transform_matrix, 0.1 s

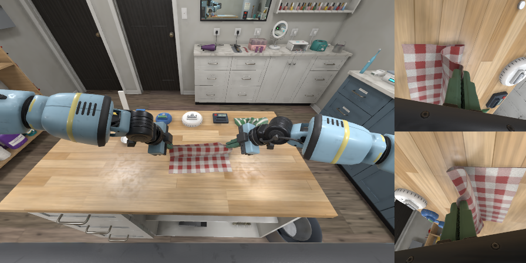R 532 -138 931, 33 57 -75, -92 0 -40, 2. L 518 116 942, 39 -21 -89, 91 0 40, 2. Base. Head 0 45. Camera 150 0 1395, 71 0 -71, 0 -100 0
right matrix: 0.227 -0.917 0.328 0.532 -0.821 0.001 0.571 -0.138 -0.523 -0.399 -0.753 0.931; gripper: 0.002
left matrix: 0.085 0.915 0.395 0.518 0.978 0.000 -0.210 0.116 -0.192 0.404 -0.895 0.942; gripper: 0.002
base: 0.000 0.000 0.000
head: 0.001 0.785

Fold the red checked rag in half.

right matrix: 0.186 -0.942 0.278 0.545 -0.825 0.003 0.564 -0.139 -0.533 -0.335 -0.777 0.942; gripper: 0.001
left matrix: 0.071 0.941 0.331 0.531 0.978 0.000 -0.210 0.116 -0.197 0.339 -0.920 0.953; gripper: 0.000
